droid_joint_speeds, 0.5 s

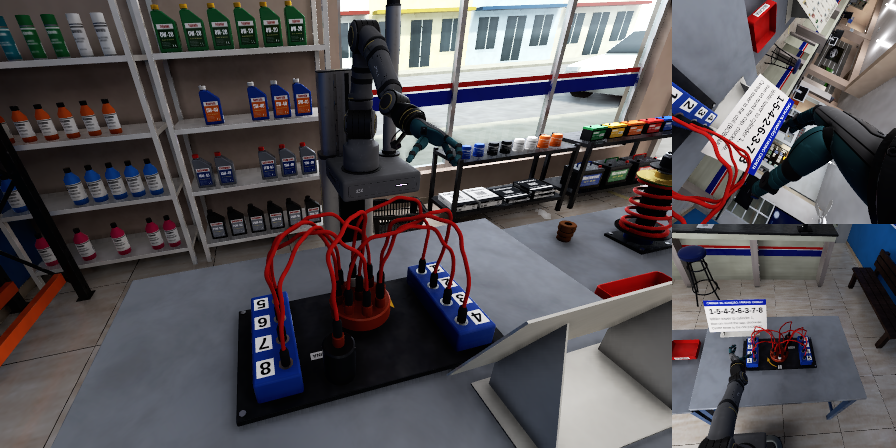R joints 26 -5 26 133 -28 -21 -49, 535 15 304, 79 -45 -41, 49 87 0, 81, tips 12 -10 103, 18 87 105, 3 89 106. Torso joints 572. Base. Camera 1155 -344 531, -86 19 -48, 24 97 -5

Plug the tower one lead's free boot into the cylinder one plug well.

done
